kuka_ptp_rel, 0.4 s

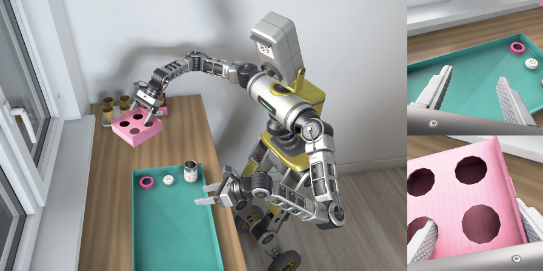R joints 76 68 -65 105 -107 62 21, 555 -302 195, 66 20 -73, 29 -96 0, 93. L joints 37 53 -13 111 -99 66 -24, 521 225 234, 63 -61 -48, -75 -64 -18, 60. Torso joints 406. Base. Camera 881 898 1147, -36 -67 -65, -88 48 0

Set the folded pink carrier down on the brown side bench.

R: PTP_REL {A1 -3.48, A2 2.36, A3 -1.34, A4 -15.51, A5 11.15, A6 -8.01, A7 -21.03}
R: GRIP(88.5)
L: PTP_REL {A1 2.69, A2 -0.71, A3 -1.96, A4 -3.36, A5 -1.64, A6 3.45, A7 9.92}
